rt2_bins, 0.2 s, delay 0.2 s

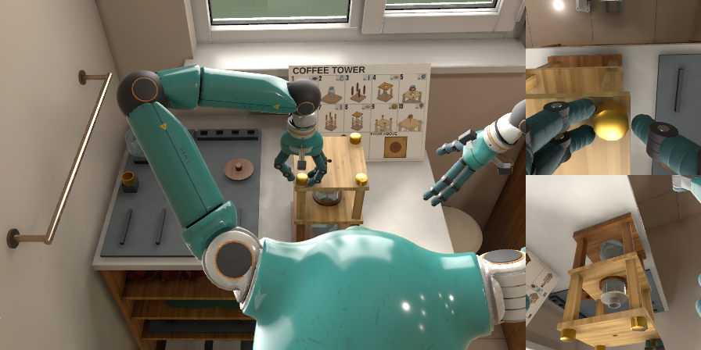R 328 -171 1133, 14 53 -84, -97 24 0, 126, tips 0 -75 146, 12 74 147, -12 74 147. L 318 128 1108, 3 -1 -100, -1 100 -1, 28, tips 0 23 145, 12 -22 147, -12 -22 147. Base. Camera -471 95 1971, 67 10 -74, 11 -99 -4

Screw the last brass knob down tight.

0 128 128 128 128 128 128 0 128 128 128 128 128 128 128 128 128 128 128 128 128 128 128 242 128 124 127 128 130 127 128 131 127 128 128 128
